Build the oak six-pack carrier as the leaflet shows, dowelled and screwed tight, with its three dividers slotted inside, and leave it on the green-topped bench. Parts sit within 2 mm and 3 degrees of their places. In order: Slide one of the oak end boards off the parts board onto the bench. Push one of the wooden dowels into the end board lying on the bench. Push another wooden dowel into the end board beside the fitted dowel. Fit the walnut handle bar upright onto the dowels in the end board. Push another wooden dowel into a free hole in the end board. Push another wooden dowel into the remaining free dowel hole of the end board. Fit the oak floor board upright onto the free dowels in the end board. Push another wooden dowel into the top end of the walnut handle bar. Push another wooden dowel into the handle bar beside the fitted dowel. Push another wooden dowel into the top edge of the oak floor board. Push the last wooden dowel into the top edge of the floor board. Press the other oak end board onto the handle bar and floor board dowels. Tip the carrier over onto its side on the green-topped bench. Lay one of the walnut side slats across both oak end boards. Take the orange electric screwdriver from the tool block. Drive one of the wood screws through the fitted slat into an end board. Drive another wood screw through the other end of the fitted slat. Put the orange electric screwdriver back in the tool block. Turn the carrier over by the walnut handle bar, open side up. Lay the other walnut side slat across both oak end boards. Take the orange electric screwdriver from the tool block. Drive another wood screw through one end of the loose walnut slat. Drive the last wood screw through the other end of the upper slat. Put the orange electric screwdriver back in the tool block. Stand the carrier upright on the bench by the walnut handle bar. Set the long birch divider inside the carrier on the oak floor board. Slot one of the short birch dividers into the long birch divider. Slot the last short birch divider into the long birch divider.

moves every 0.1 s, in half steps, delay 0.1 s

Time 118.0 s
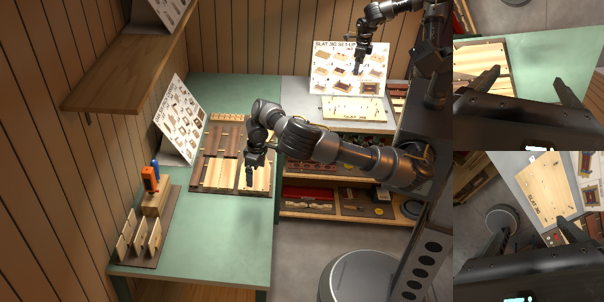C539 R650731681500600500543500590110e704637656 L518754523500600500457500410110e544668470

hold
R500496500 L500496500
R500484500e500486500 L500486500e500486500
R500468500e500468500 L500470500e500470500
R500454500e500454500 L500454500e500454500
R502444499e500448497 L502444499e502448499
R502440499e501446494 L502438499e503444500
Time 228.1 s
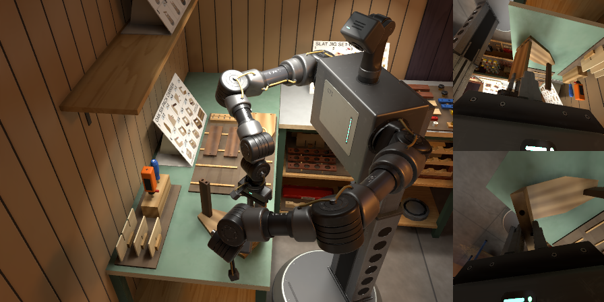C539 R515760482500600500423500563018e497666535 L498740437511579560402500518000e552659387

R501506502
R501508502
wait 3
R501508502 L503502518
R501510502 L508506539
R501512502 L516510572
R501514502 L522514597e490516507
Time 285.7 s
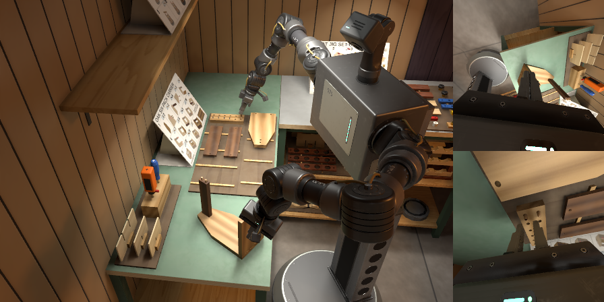C539 R508794688463593504486499401020e561673675 L509735437474595516420469552000e564644382

hold
R502500499
hold
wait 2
R499510498
R499520498
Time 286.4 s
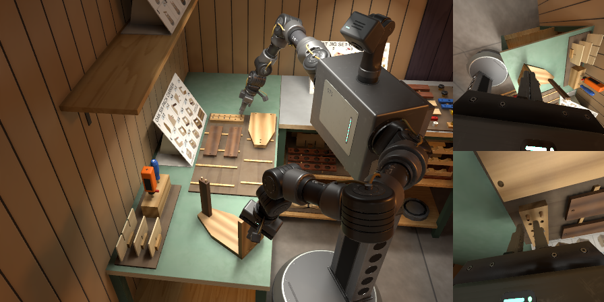C539 R508794688463593505486499401020e561673675 L509735437474595516420469552000e564644382

R499528498
R499528498
R499520498
hold
hold
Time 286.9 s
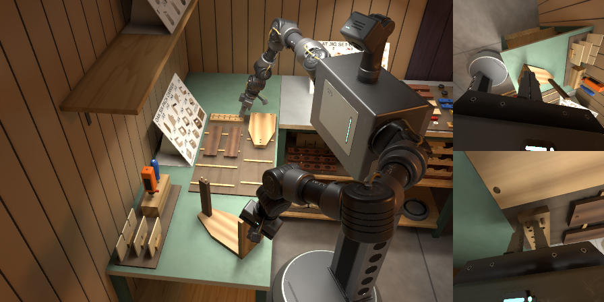C539 R508800688463593504486499401020e556677674 L509735437474595516420469552000e564644382

R503498500503502500480
hold
R500500500500500500500
hold
hold
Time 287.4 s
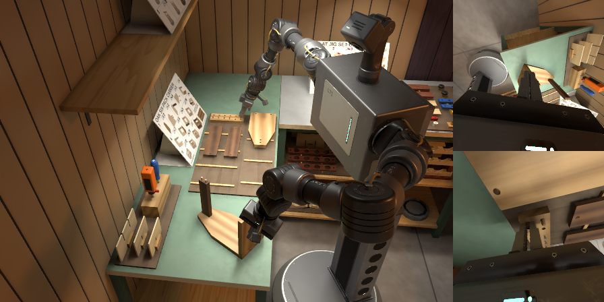C539 R508800688463593505486500401007e556677674 L509735437474595516420469552000e564644382

hold
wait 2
R500484500
R500466497
R498444487500496500500
R497434468500492500500
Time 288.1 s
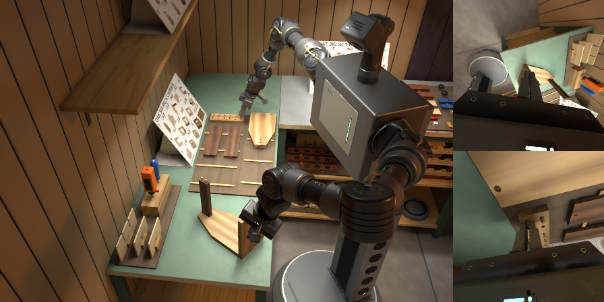C539 R508796687463593505486500401006e561673675 L509735437474595516420469552000e564644382

R490438434500482500500
R484452401500472500500
R479462383500466500500
R479464380500466500500
R481464379499466498500
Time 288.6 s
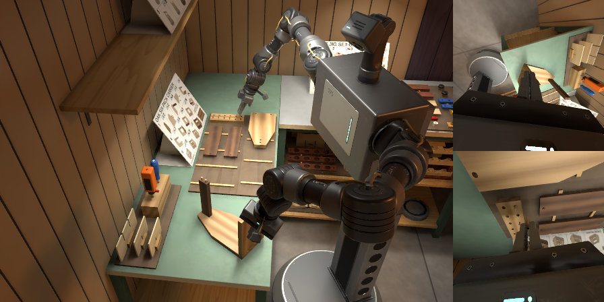C539 R505784671462593500502501400006e567668676 L509735437474595516420469552000e564644382

R482464378499466498500
R482464378497464500500
R481464379498466501500
R481464379500466500500
R481464379500466500500
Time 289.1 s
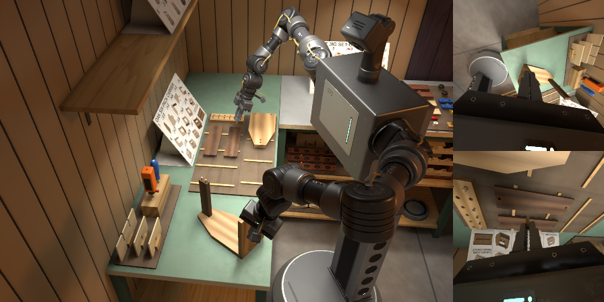C539 R500775639464593488533500406006e562669675 L509735437474595516420469552000e564644382

R482464381500466500500
R482464381500466500500
R484464379500466500500
R484464379499466498500
R482464378499466498500
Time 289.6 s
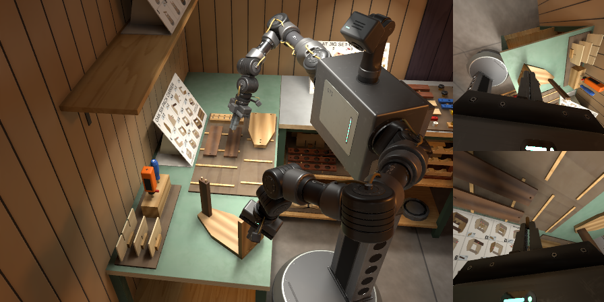C539 R496767613468593479556501417006e551674672 L509735437474595516420469552000e564644382

R482464378500466500500
R484464379500466500500e396522446
R483464382500466500500e394516433
R482462381502464499500e390510424
R486466380502466499500e394512416
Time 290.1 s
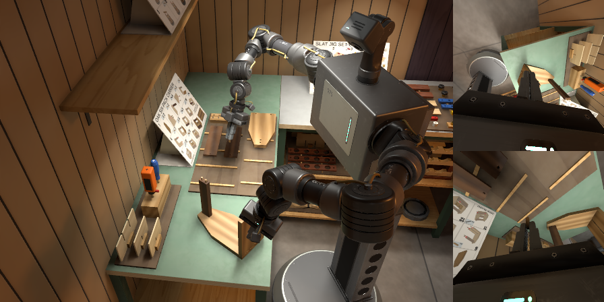C539 R492758584476592471577500436006e528681661 L509735437474595516420469552000e564644382

R488468379500466500500e400504407
R492468378500468500500
R498470376500468500500
R504474377500470500500
R510480375500470500500e427474390
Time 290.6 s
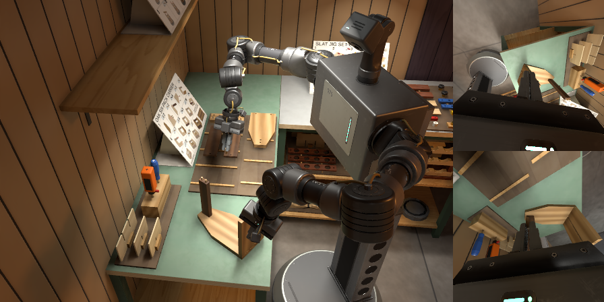C539 R490750555485593466592500460006e504682638 L509735437474595516420469552000e564644382

R514482378500470500500e437468386
R520486379500472500500
R527488378498474501500
R530492379498476501500
R531494378498476501500
